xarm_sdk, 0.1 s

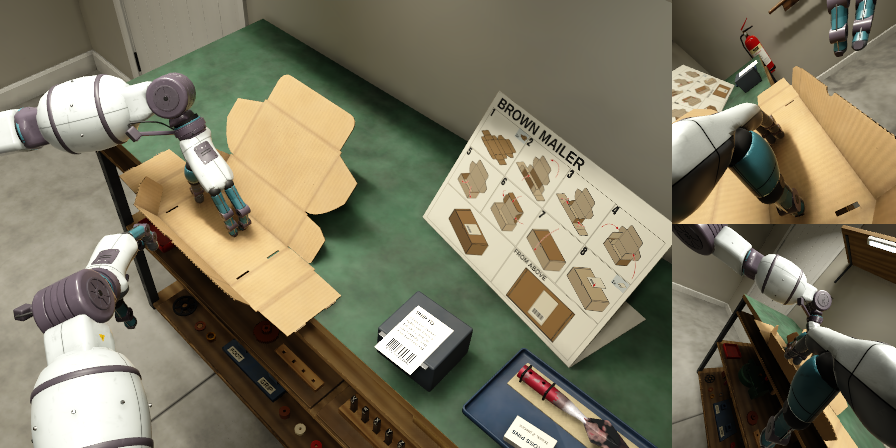R 489 -65 928, 30 14 -94, 68 66 31, 119, tips 22 -14 151, 30 130 154, 6 130 155. L 726 35 862, 1 -1 -100, -1 100 -1, 106, tips 21 5 153, 30 -121 155, 6 -121 154. Base. Camera 243 -848 1866, 46 50 -73, 73 -69 -1
right.set_servo_cartesian([488.8, -64.6, 928.4, 161.5, 6.0, 132.2])
right.set_gripper_position(850)
right.move_thumb(21.9, -13.6, 151.5)
right.move_index(30.1, 129.7, 153.6)
right.move_middle(5.8, 129.7, 154.8)
left.set_servo_cartesian([726.2, 35.0, 861.6, -179.2, 0.7, -179.2])
left.set_gripper_position(755)
left.move_thumb(21.0, 5.3, 153.2)
left.move_index(29.5, -120.8, 154.8)
left.move_middle(5.6, -120.9, 154.1)
base.move(0.0, 0.0, 0.0)

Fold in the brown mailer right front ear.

right.set_servo_cartesian([491.1, -94.7, 926.6, 165.4, -8.3, 123.5])
right.move_thumb(21.9, -13.7, 151.4)
right.move_index(30.9, 128.7, 153.9)
right.move_middle(5.8, 129.9, 154.8)
left.set_servo_cartesian([725.0, 35.8, 853.0, -180.4, 0.1, -179.4])
left.set_gripper_position(763)
left.move_thumb(22.0, 4.6, 153.6)
left.move_index(29.6, -120.7, 154.9)
left.move_middle(5.8, -123.2, 155.0)
base.move(-0.2, 0.0, 0.0)
